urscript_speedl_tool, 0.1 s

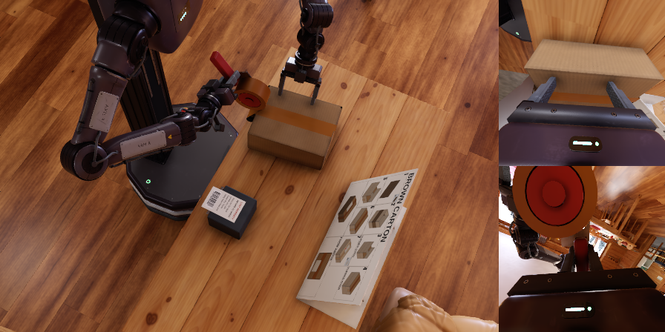R -49 1387 948, 44 22 87, -81 52 28, 22. L 158 1504 949, -14 90 -40, 94 0 -33, 99. Base. Camera 1624, 0 91 42, 100 0 0

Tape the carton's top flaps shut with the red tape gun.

speedl(in_tool([0.000, 0.000, 0.000, 0.00, 0.00, 0.00]), a=5) # right
rq_move(255) # right
speedl(in_tool([0.000, 0.000, 0.000, 0.00, 0.00, 0.00]), a=5) # left
rq_move(26) # left
set_base([0.000, 0.000, 0.00])
